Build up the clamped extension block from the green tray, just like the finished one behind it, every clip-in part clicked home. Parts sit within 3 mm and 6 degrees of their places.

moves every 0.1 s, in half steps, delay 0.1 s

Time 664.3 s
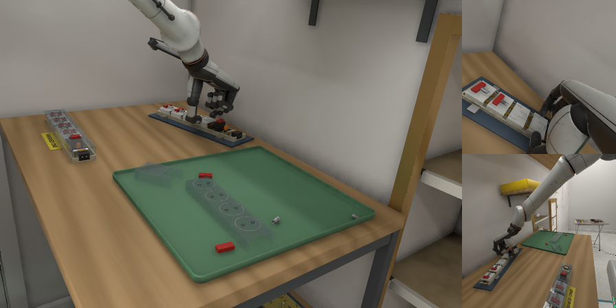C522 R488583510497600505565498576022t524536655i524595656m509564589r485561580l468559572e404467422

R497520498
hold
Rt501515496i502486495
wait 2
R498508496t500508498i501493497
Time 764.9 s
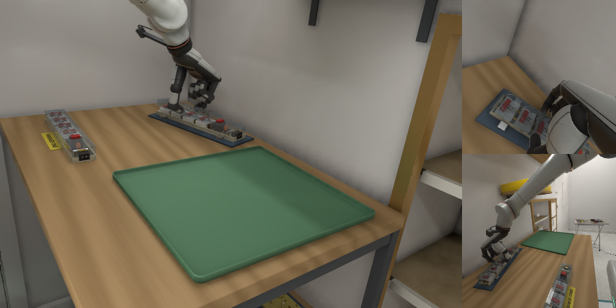C522 R475580521493599493566510575028t523533657i523600657m509564589r486561580l469560572e400468428

hold
R499498497505500496500
R499502495508500493500
R497504494508500493500
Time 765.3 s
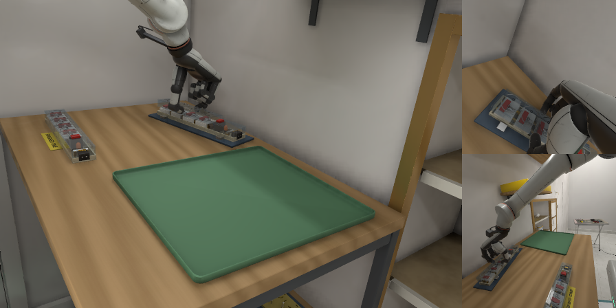C522 R475581521495600495566507575027t523534657i523600657m509564589r486561580l469560572e399467427

R499504495508500493500
R499506495
R501508494
R501512494
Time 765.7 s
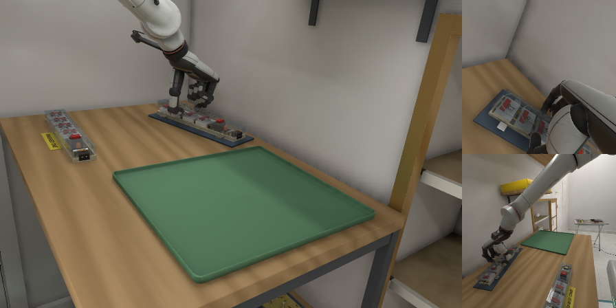C522 R475581521498600499566501575027t523535656i523601657m509564589r486561580l469560572e398466426

R501514494
hold
hold
hold
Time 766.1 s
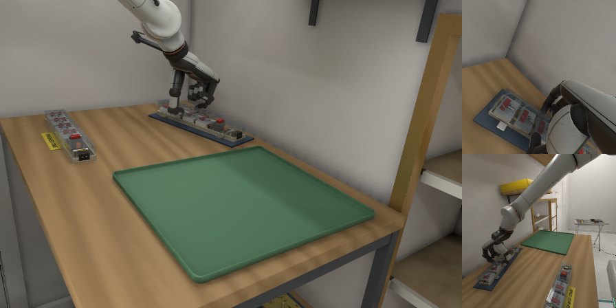C522 R475581521498600499566502575027t524535655i523601657m509564589r486561580l469560572e398467426

R500502493
R500494493501502498500
R501494491
R501496491
R501506491
